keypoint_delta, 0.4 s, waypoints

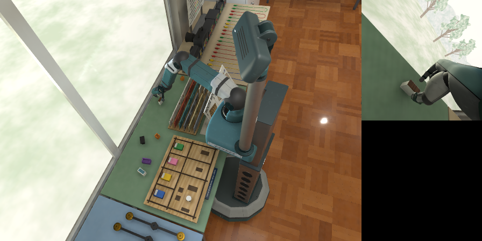R -328 1354 1161, 9 98 19, -90 0 43, 22, tips 15 21 124, 15 72 125, 6 44 74. Base. Camera 2203, -10 82 57, 99 12 0

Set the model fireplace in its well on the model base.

R501500503503500500494500504t500500500i500500500m500500500 B500500500
